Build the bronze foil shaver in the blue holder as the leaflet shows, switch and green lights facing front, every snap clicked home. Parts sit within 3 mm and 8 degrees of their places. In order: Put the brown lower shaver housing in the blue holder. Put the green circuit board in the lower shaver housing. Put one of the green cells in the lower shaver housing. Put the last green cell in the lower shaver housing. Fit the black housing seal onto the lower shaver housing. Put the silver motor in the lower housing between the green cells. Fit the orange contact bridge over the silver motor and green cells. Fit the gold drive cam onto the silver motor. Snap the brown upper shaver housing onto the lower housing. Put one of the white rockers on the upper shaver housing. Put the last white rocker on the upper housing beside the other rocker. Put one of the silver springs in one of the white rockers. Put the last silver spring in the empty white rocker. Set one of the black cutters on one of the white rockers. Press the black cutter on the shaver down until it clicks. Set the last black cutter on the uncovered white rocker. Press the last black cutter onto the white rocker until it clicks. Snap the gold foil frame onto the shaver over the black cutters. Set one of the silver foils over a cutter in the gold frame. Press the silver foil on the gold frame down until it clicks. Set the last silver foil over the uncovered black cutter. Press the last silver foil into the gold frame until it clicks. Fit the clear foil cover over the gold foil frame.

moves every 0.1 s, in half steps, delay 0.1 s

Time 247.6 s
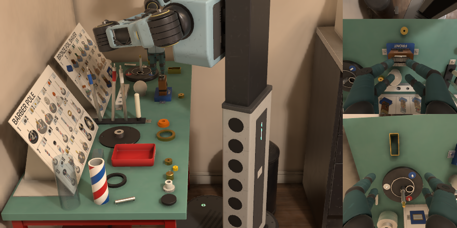C528 R475703779500600500492500400096t519444632i519557632m481556632r481444632e544615779 L480697719502600500494500400023t519519631i519480631m481481631r481519631e442638652

R594560506t500511499i500490499m500489499r500510499 L480482403
R595560505t500512500i500489500m500488500r500511500 L473504377
R583552504t500512500i500488500m500488500r500512500 L473518370499500502500
R565540502t500513500i500488500m500487500r500512500 L476528379e457506405
R546528503t500505500i500488500m500489500r500512500e530518494 L480528399
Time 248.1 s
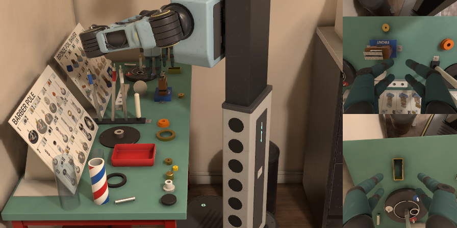C528 R493715780500600500491500400061t519463631i519540631m481539631r481461631e559621779 L475696698501600501494501400023t519519631i519480631m481481631r481519631e431638634

R526516500t500505500i500495500m500495500r500505500e517514497 L485524424
R513506499500502500500t500503500i500495500m500496500r500505500e506508499 L489518447
Rt500504499i500495499m500495499r500505499
R501498498t500513498i500480496m500480496r500519496 L498504484
Rt500503499i500495499m500495499r500505499
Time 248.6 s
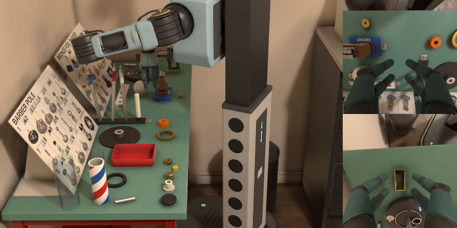C528 R496717781500600500490500401041t519471630i519529630m481527630r481472630e562623778 L473699687501600501494501400023t519519631i519480631m481481631r481519631e428638625

Rt500498501i500503501m500504501r500497501
hold
Rt500496501
Ri500502500
Rm500501500
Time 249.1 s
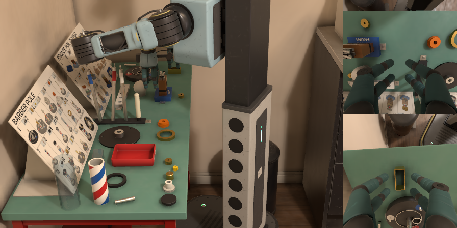C528 R496717781500600500490500401045t519469631i519531631m481531631r481470631e562623778 L473699687501600500494500400023t519519631i519480631m481481631r481519631e428638625

Rr500499500
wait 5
R499516497500498500500
R498530496500496500500
R498540496
R499538497500496500500
hold
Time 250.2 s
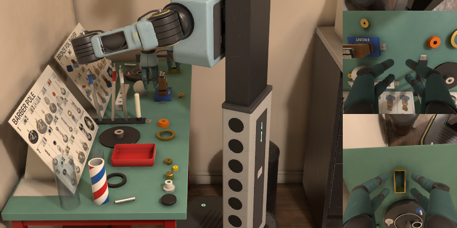C528 R496720781500600500491500400045t519469631i519531631m481531631r481469631e560624779 L473699687501600500494500400023t519519631i519480631m481481631r481519631e428638625

R501512498
hold
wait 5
R501498496
hold
hold
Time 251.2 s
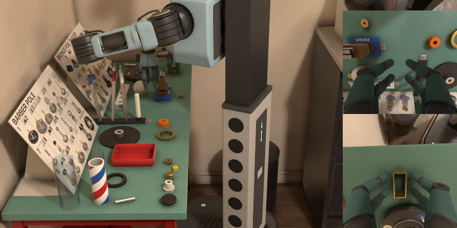C528 R495724781500600500492500400045t519469631i519531631m481531631r481469631e558624779 L473699687501600500494500400023t519519631i519480631m481481631r481519631e428638625

hold
Rt500506500i500494500m500494500r500506500
Rt500512500i500488500m500488500r500512500
Rt500512500i500488500m500488500r500512500
Rt500504499i500493498m500493498r500507498
Rt500514495i500478492m500478492r500523492
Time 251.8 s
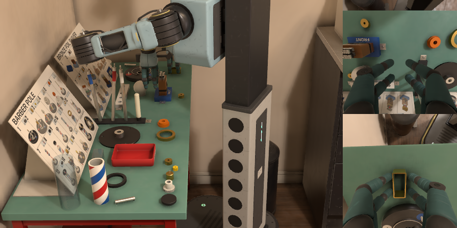C528 R495724780500600500492500400025t519480631i519521631m481521631r481479631e558624779 L473699687501600500494500400023t519519631i519480631m481481631r481519631e428638625

Rt500524489i500465481m500465481r500535481
Rt500529485i500459474m500459474r500542473
Rt500529485i500459473m500459473r500542472
R501496498t500527486i500460475m500460475r500540474
R501486498i500461475m500461475
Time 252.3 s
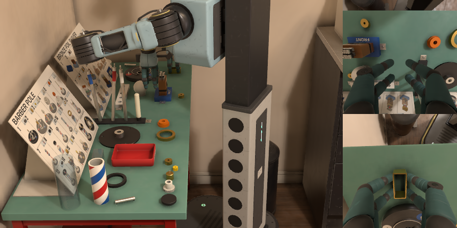C528 R495724780500600500492500400019t519482630i519518630m481518630r481482630e558624779 L473699687501600500494500400023t519519631i519480631m481481631r481519631e428638625

R501474498t500526487i500462476m500462476r500538475
R501468498
R501468498t500525487i500463477m500462477r500538476
R501476498
R499486497
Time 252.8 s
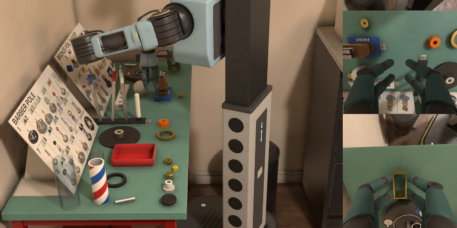C528 R496719780500600500492500400019t519482630i519518630m481518630r481482630e561623779 L473699687501600500494500400023t519519631i519480631m481481631r481519631e428638625

hold
hold
hold
R497488479501486498500
R492478457501470498500
R486462426500448500500
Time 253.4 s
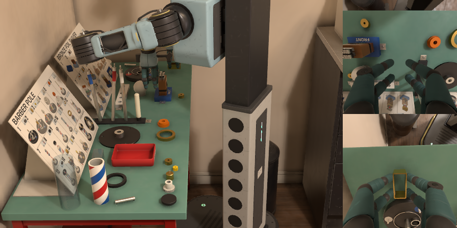C528 R495718779500600500496500400019t519482629i519518630m481518630r481482630e561623779 L473699687501600500494500400023t519519631i519480631m481481631r481519631e428638625

R483452403500432500500
R479444386500418500500
R479442379500412500500e468484505
R477440378500410500500e453480505
R478440376498410499500
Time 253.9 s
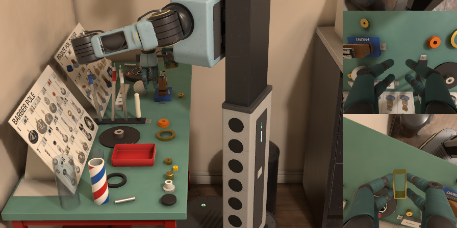C528 R492709762500600500538500407019t519482629i519518630m481518630r481482630e559622779 L473699687501600500494500400023t519519631i519480631m481481631r481519631e428638625

R477440375498410499500i500462476m500462476
R477440375498410499500
R477444375500410500500
R478450376498410499500e401476488
R480464381498416499500e398474484
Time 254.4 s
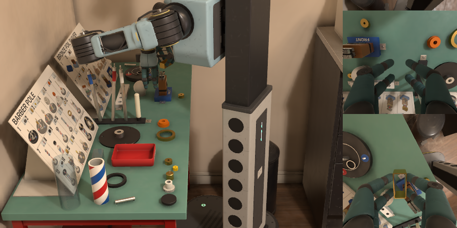C528 R486697736500600501587500452019t519482629i519518630m481518630r481482630e542617779 L473699687501600500494500400023t519519631i519480631m481481631r481519631e428638625

R481478394498424499500
R488498420498444499500
R492512447497464501500 L501500498
R497514472497482501500
hold
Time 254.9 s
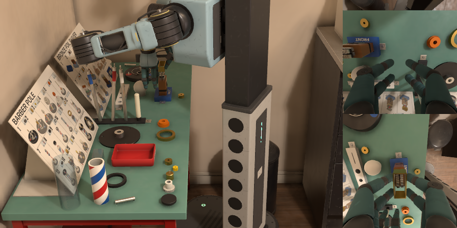C528 R483694719501600501600499491019t519482629i519518630m481518630r481482630e528614776 L473699687501600500494500400023t519519631i519480631m481481631r481519631e428638625

hold
hold
hold
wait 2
R501514498502498501500
R501526498502496501500
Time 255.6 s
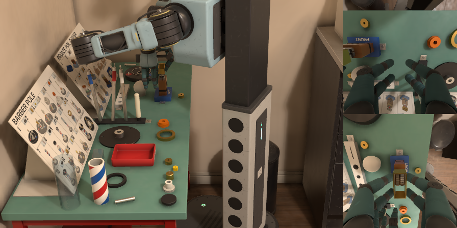C528 R483695718500600500600500494019t519482629i519518630m481518630r481482630e527615775 L473699687501600500494500400023t519519631i519480631m481481631r481519631e428638625

R501536498
R501534498
R501524498
hold
hold
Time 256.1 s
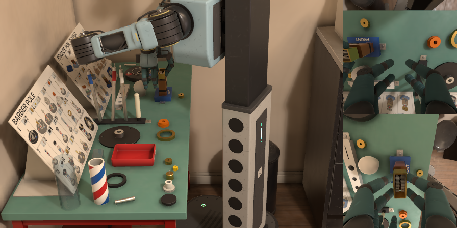C528 R483701718500600500600500496019t519482629i519518630m481518630r481482630e525618775 L473699687501600500494500400023t519519631i519480631m481481631r481519631e428638625

hold
hold
R501508498
R500518500
R500524500
R501522498
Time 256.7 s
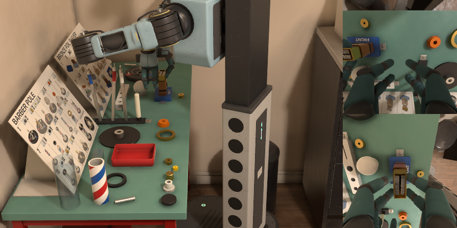C528 R483703718500600500600500496019t519482629i519518630m481518630r481482630e525619775 L473699687501600500494500400023t519519631i519480631m481481631r481519631e428638625

R501520498t500525488i500461476m500461476r500539475
Rt500526487i500461475m500460475
Rt500527486i500460474m500460474r500540474
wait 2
R501510498
R501504498
R501498498
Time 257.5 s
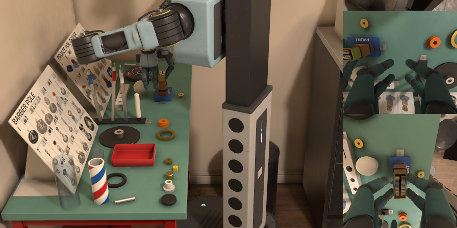C528 R483703718500600500600500496019t519483629i519518630m481518630r481483630e525619775 L473700687501600500494500400023t519519631i519480631m481481631r481519631e429638625

R501494498
R501494498
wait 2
R501496498t500520491i500469483m500468483r500531483
R501498498t500507498i500488496m500488496r500512496
R501500498t500499500i500501500m500501500r500499500
R501498498t500497500i500503500m500503500r500497500
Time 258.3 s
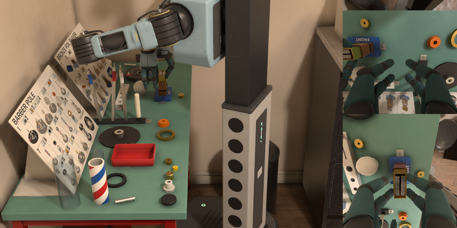C528 R483703718500600500600500496022t519481630i519519630m481519630r481481631e525619775 L473699687501600500494500400023t519519631i519480631m481481631r481519631e428638625

R501486498t500496500i500505500m500505500r500495500
R501474498t500489500i500511500m500511500r500488500
R501466498t500490501
R502466497t500493501i500507501r500493501
Rm500503501
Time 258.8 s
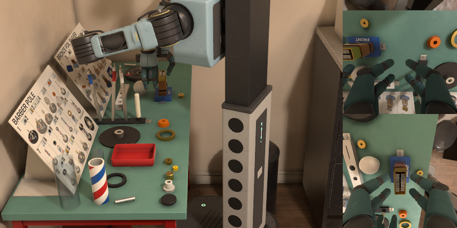C528 R483699718500600500600500496042t519470630i519529630m481529630r481471631e526618775 L473699687501600500494500400023t519519631i519480631m481481631r481519631e428638625

Rr500499500
R501496498
hold
hold
R501488498 L518486488
R501480498 L535474475
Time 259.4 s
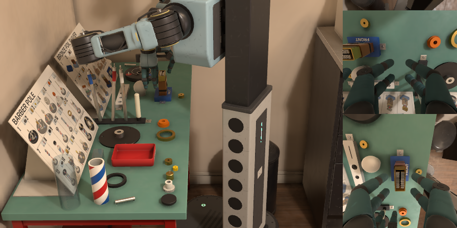C528 R483697718500600500600500496046t519469631i519531631m481531631r481469631e527616775 L473699687501600500494500400023t519519631i519480631m481481631r481519631e428638625

R501474498 L555458464
R501476498 L565452459
R501482498 L560456463
L547466471499500502500
L528478483
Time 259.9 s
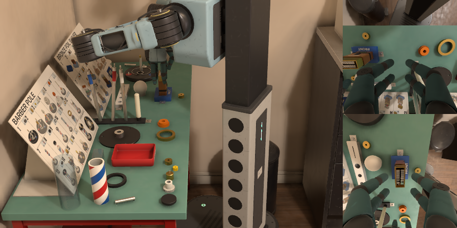C528 R483693718500600500600500496046t519469631i519531631m481531631r481469631e528615775 L483692681501600501494501400023t519519631i519480631m481481631r481519631e429637627

hold
L506496494
hold
hold
hold
B502501505
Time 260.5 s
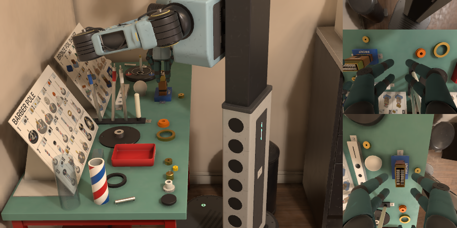C528 R483693718500600500600500496046t519469631i519531631m481531631r481469631e528615775 L486690679500600500494500400023t519519631i519480631m481481631r481519631e429637629

B506502518
B512504536
B516506552
L495500497 B519508561
B520508562
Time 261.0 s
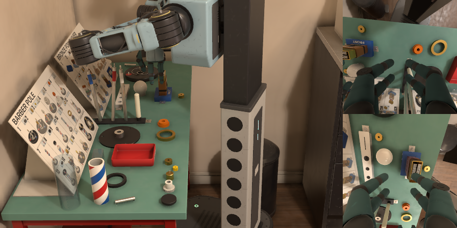C528 R468693711500600500600500510046t519469631i519531631m481531631r481469631e504615774 L476690673500600500508500400023t519519631i519480631m481481631r481519631e427637615

B518506555
B513504541
B507502522
hold
hold
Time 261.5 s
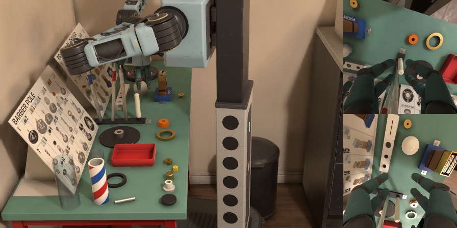C528 R455693703500600500598500522046t519469631i519531631m481531631r481469631e483615770 L467690666500600500520500402023t519519631i519480631m481481631r481519631e426637603

hold
hold
hold
hold
hold
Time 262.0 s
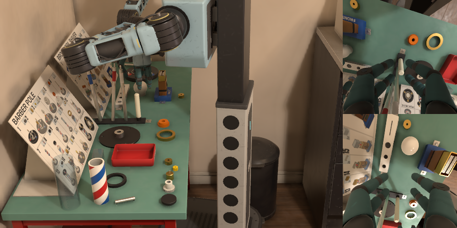C528 R455693703500600500598500522046t519469631i519531631m481531631r481469631e484615770 L467690667500600500520500402023t519519631i519480631m481481631r481519631e426637603

hold
R499500521500520500500t500491500i500508500m500508500r500492500
R497504546500544500500t500488500i500511500m500511500r500489500
R493506579500576500500
R491508604500600500500r500494500
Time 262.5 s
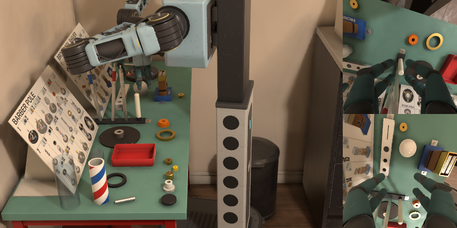C528 R454693709500600500600500503064t519459631i519540631m481540632r481460631e489616773 L467690666500600500520500402023t519519631i519480631m481481631r481519631e426637603

R489508622500616500500
R489510629500622500500
R487510633500626500500e595508526
R487510633503626499500e581508522
R487510633503626499500e572506511
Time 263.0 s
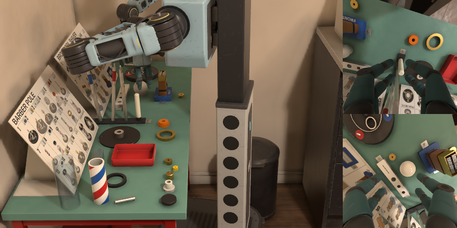C528 R452695734500600499571499429068t519457631i519542631m481542631r481458631e508618781 L468690667500600500520500402023t519519631i519480631m481481631r481519631e426637603

R487510633503626499500e561506509
R489510634503628499500e551506507
R489510634502628501500e538506504
R487510633502628501500
R487510633502626501500
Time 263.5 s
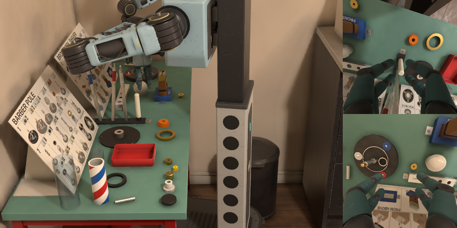C528 R449698761500600499491499400068t519457631i519542631m481542631r481458631e519619782 L468690667500600500520500402023t519519631i519480631m481481631r481519631e426637603

R487514633503626499500
R488520631501624498500
R488536628502622501500
R488552624502618501500
R488566621502616501500e450510496
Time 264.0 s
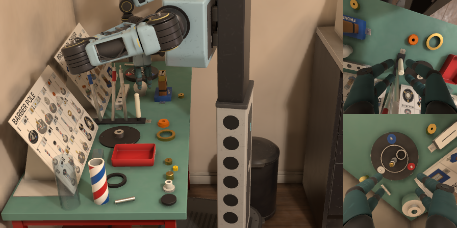C528 R446703787500600499419499441068t519457631i519542631m481542631r481458631e518621782 L468690667500600500520500402023t519519631i519480631m481481631r481519631e426637603

R488570617503612499500
R488566609504604501500
R489558598504592501500
R491546576503572502500
R494532553503552502500
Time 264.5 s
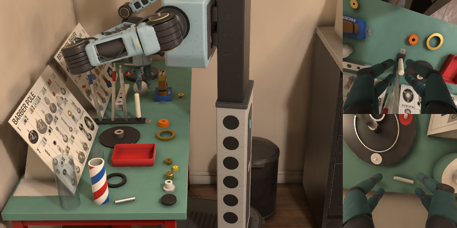C528 R444716808501600499400501506068t519457631i519542631m481542631r481458631e505625780 L468690667500600500520500402023t519519631i519480631m481481631r481519631e426637603

R496518528503530502500
hold
hold
hold
R501498498
R501498498500500500500
